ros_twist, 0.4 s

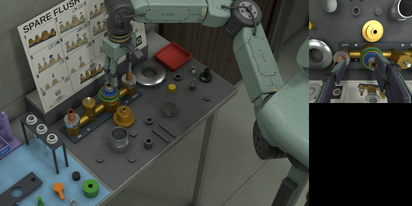R 706 125 141, 1 1 -100, -3 100 1, 55. Camera -94 815 1246, 45 -47 -76, -70 -72 4

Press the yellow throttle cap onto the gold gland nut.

twist: {linear: {x: -0.076, y: -0.174, z: -0.086}, angular: {x: -0.01, y: 0.02, z: 0.00}}
gripper: {position: 0.035}
